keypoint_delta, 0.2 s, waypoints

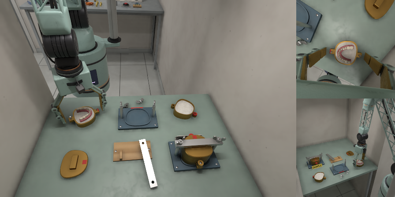R -255 596 501, 0 100 0, -87 0 -49, 159. Base. Camera 625, 4 69 72, 100 -6 0

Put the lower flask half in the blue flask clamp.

R500505501466500479534500517 B500500500
